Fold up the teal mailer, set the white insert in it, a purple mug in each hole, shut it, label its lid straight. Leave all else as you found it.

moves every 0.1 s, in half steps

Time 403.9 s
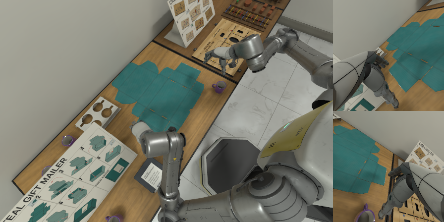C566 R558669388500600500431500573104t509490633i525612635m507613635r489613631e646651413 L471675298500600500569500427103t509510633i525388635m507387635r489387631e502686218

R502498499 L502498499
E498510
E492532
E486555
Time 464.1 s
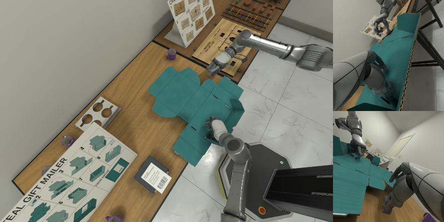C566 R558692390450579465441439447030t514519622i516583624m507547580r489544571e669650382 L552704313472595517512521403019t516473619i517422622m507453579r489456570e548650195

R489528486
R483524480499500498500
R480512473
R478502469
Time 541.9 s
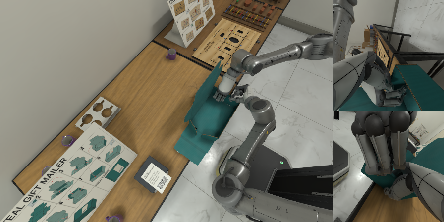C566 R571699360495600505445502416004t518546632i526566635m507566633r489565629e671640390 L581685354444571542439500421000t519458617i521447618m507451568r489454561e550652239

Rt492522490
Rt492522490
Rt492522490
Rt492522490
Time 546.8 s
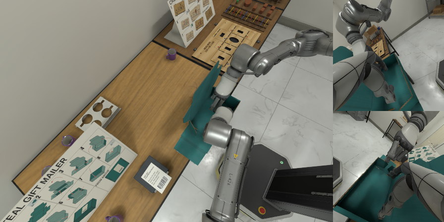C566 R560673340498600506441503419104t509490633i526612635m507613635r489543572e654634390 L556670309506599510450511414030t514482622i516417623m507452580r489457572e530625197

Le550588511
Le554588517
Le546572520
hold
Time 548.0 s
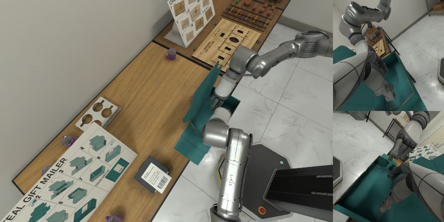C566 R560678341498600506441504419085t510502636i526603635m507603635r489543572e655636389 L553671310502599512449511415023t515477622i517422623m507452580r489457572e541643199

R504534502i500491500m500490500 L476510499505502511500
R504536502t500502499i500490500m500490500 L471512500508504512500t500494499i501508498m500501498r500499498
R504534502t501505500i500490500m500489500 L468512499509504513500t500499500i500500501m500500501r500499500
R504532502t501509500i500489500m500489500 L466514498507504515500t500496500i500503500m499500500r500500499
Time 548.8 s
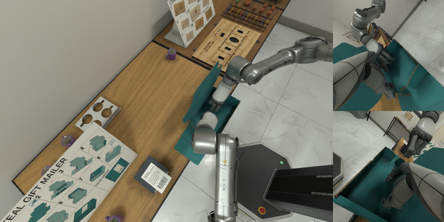C566 R561692343498600506441503419050t513517634i526582635m507583636r489543572e659641386 L537678310483596523442509419020t515475622i517424623m507453580r489457572e542643194

R507526507t500499500i500498500m500498500r500500499 L467518497507504515500
R507524507t500502500 L467520497507502515500
R505522504t500506500i500498500m500498500 L476522499507502510500
R504518502t501516498i499493499m500493498r500501497 L486526500504502507500
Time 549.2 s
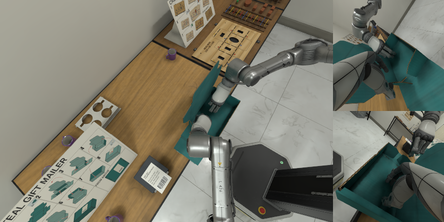C566 R562698344498600506441503419040t514522634i525578635m507579635r489543571e660643385 L530682310476593528439508421020t515475622i517424623m507453580r489457572e543644193

R503514501t500501500i500501500m500501500r500500501 L494526499
R503510501 L499524498502500503500
R503508501 L502524499501500502500
R502508499 L502522499
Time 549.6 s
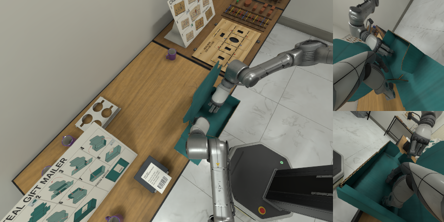C566 R562700344498600505441503419042t514521634i525579635m507580635r489543572e660644385 L530688309475592529439508421020t515475622i517424623m507453580r489457572e545646192

R502512499 L500522500
R503516501i500503501 L500520500
R503518501 L503512501
Ri501505501 L503504501
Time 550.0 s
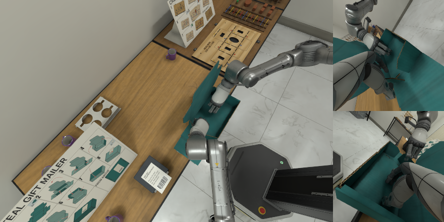C566 R562700344497600504441502419041t514521634i525577634m507580635r489543572e660644385 L530692309475592529439508421020t515475622i517424623m507453580r489457572e546647193

Ri501506502
Ri501507502
R506516501i500508502
hold
Ri500509502m500501500
Ri501510502 L498498501
hold
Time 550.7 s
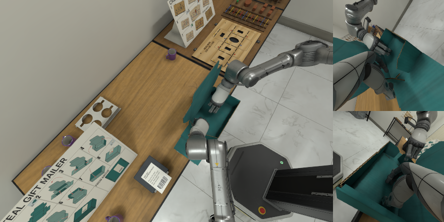C566 R562700344497600504441501419042t514521634i525578634m507581635r489543572e661644385 L530692310475592529439508421020t515475622i517424623m507453580r489457572e546647193

Ri501511502
hold
Ri501512502m500499500
L504498502
Ri501513502 L513498506503502498500
L523496509507504496500
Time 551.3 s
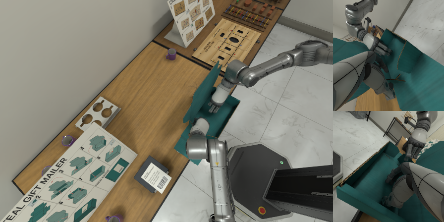C566 R562700344497600504441501419042t514521634i525578635m507580635r489543572e661644385 L531692310475592530439509422020t515475622i517424623m507453580r489457572e547648193

Ri501514502 L528494510512506492500
L530494514516508487500
Ri501514502 L530494521519510485500
Ri501515502 L530494528522510483500
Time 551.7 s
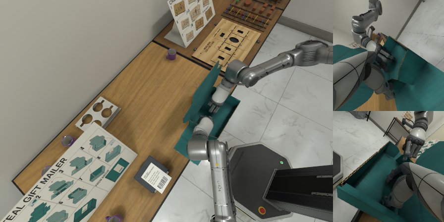C566 R562700344497600504441501419042t514521634i525579635m507580635r489543572e661644385 L538690314485590541435522427021t515476622i517424623m507453580r489457572e548649193

L523496532522510483500
L517496534522512483500
Ri501516501 L509496537521512484500
L504498536519510485500
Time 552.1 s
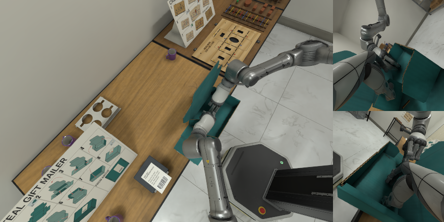C566 R562700344497600504441501419042t514521634i525579635m507580635r489543572e661644385 L542689322499583556434542438021t515476622i517424623m507453580r489457572e549652198

L497496533517508486500t500499500
Ri501517501 L496498527514506489500
L494498520510504493500
L494500513507504496500t500499499
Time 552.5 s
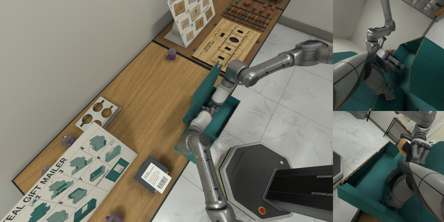C566 R562700345497600504441501419043t514521634i525579635m507580635r489543572e661644385 L542689329509576565435553446020t515475622i517424623m507453580r489457572e551655205

Ri501518501 L497500507
L500496500500500500500
L502478492498498501500
L504462483495498503500
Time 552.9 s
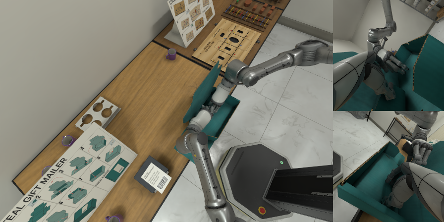C566 R562700345497600504441501419043t514521634i525579635m507580635r489543572e661644385 L542687329509575565435554447020t516475621i517424623m507453580r489457572e550654205

Ri501518501 L506454472487498501500t500500501
Ri501519501 L506458465478496500500t500501501
L504476459470496498500
L503494457468496495500
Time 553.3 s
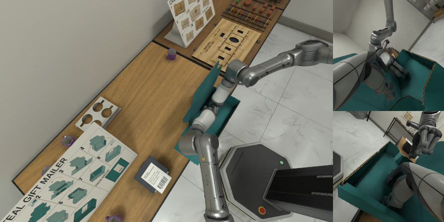C566 R562700345497600504441501419043t514521634i525580635m507580635r489543572e661644385 L543679322507584553436545437020t515475622i517424623m507453580r489457572e544646197

L502502456468498495500
L503502457466498496500
Ri502520501 L503502457465496494500
L502502458465496494500
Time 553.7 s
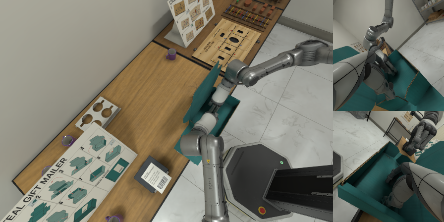C566 R562700345497600504441501419043t514521634i525580635m507580635r489543572e661644385 L544680311510595531440530426020t515475622i517424623m507453580r489457572e539639194

L501506457465498494500
L503510460468498495500
L504526469476498496500
Ri501521500 L501542480484498498500
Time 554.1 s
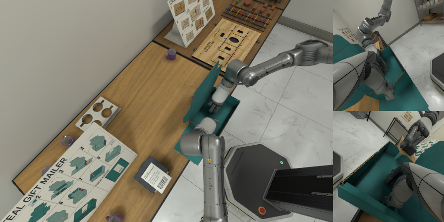C566 R562700345497600504441501419043t514521634i526580636m507580635r489543572e661644385 L544683302513599509443515420020t515475622i517424623m507453580r489457572e536634194

L501546490490500499500
L500540500497500499500
L502522511503500498500
L504506521507500496500
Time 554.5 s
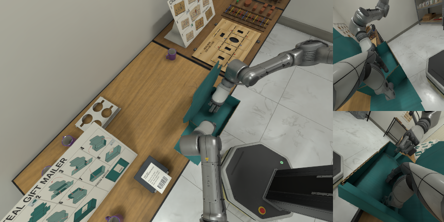C566 R562700345497600504441501419043t514521634i526580635m507580635r489543572e661644385 L545692302515599506443513419020t515475622i517424623m507453580r489457572e538637195

L506496527512498492500
L508494531517498489500
L514496529519498485500
L520496530522498483500
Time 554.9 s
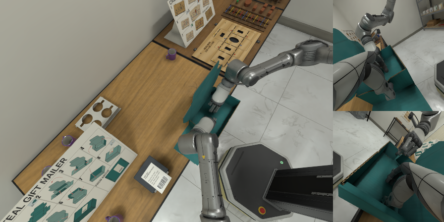C566 R562700345497600504441501419043t514521634i526580635m507580635r489543572e661644385 L547691309523596517445527421021t515476622i517424623m507453580r489457572e540641198

L525494527522496483500
L530496524522496483500
L532496517524498485500
L533498510522498486500
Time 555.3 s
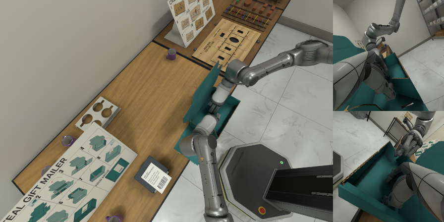C566 R562700345497600504441501419043t514521634i526580635m507580635r489543572e661644385 L554689315533588533451546426021t515476622i517424623m507453580r489457572e546649198

L529498505517498486500
Ri502521500 L527498501514498489500t500499499
Ri502521501 L521498499510500493500
L515500497505500497500
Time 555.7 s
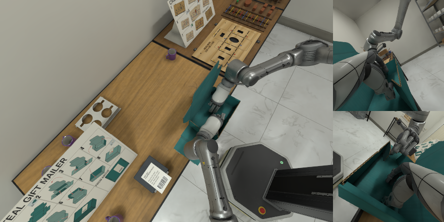C566 R562700345497600504441501419043t514521634i526581635m507580635r489543572e661644385 L560689316539581543456558431021t515475622i517424623m507453580r489457572e552654196

Lt500499500
L502496499
L493478500
L486460497497500502500
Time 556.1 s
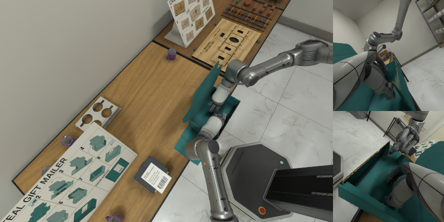C566 R562700345497600504441501419043t514521634i526581636m507580635r489543572e661644385 L560687316540581544457558431020t516475622i517424623m507453580r489457572e552654196

Ri501521500 L476444485491500504500
L466440470487500506500
L459450448484500508500e459438462
L456464428481500508500t500501500
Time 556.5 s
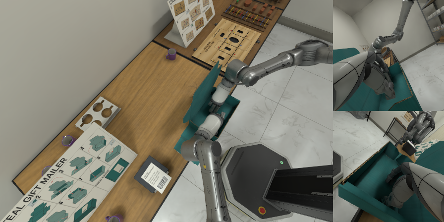C566 R562700345497600504441501419043t514521634i526581635m507580635r489543572e661644385 L553675309535586536454549426020t516475622i517424623m507453580r489457572e544643190

L456470424481500508500
L460474431481500508500
L467480445484500505500
L475486461489502502500
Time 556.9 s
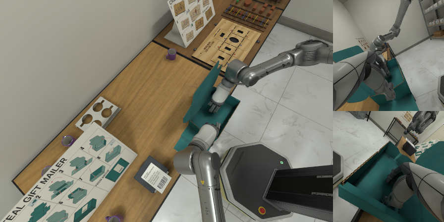C566 R562700345497600504441501419043t514521634i525580635m507580635r489543572e661644385 L545670294530592524452537420021t515475622i517424623m507453580r489457572e540632180

L487492480494502502500
hold
hold
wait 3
L499502498
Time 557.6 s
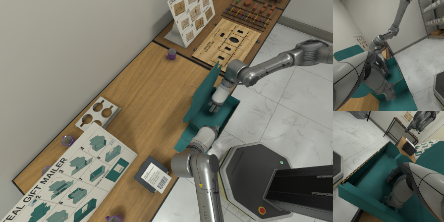C566 R562700345497600504441501419043t514521634i525580635m507580635r489543572e661644385 L543669291530593521451534420021t515475622i517424623m507453580r489457572e539629179

hold
hold
L498502497i500499500
L490512485503498501500t499504500i499496500
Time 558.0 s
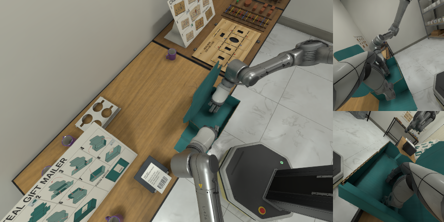C566 R562700345497600504441501419043t514521634i525580635m507580635r489543572e661644385 L543669291530593521451534420021t515475622i517423623m507453580r489457572e539630179

L482522469507494500500t499506500i499494500
L473534451513492501500
L465546439516492502500
L460554431518492502500
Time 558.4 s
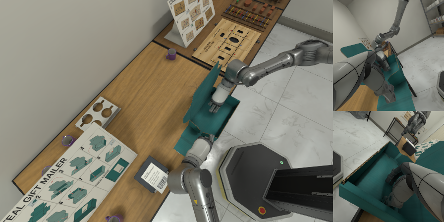C566 R562700345497600504441501419044t514521634i525583635m507580635r489543572e661644385 L537676281528591531455541420029t515481622i516418623m507453580r489457572e546632170

L459556429518492502500
Ri502515500 L466562436516492502500
Rt500503500i500504501m500499500r500500499 L473566451511494502500e532526487
Rt500508499i500497500m500496499r500501497 L483570470506496501500e519528504
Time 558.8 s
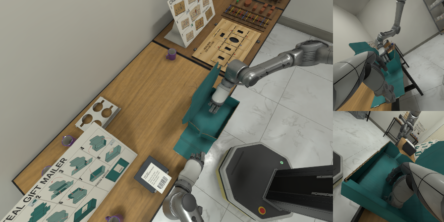C566 R562700344497600504441501419045t514522634i526586635m507580635r489543572e661644385 L529690268524587544459550424030t514481622i516417623m507453580r489457572e556638163

Rt501512498i499494499m500494498r500500497 L491570487e514530517
Rt499497500i500496500m500502500r500500501 L504566502e511532524
Ri500497501m500504501 L511554514e509528525
Ri501497501 L521530529e505518518
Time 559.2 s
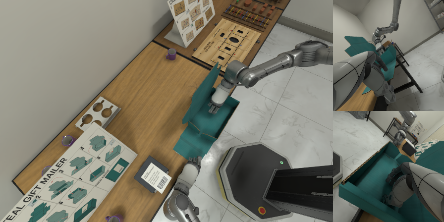C566 R562700344497600504441501419041t514524633i525582635m507579635r489543571e660645384 L529704267524586545460551424030t514481622i516417623m507453580r489457572e558645167

L529508538497498502500
L531500540
Ri500496501 L527496535498500501500
L516496521
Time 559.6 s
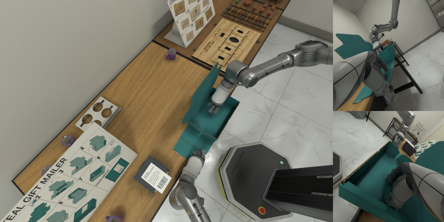C566 R562700344496600504441501419044t514521634i526582635m507580635r489543571e660645384 L535705275523587543460549423030t514481622i516417623m507453580r489457572e559647170

hold
Ri500495500
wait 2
Ri500495500
L502498503t500499501
Ri500494500 L505498504
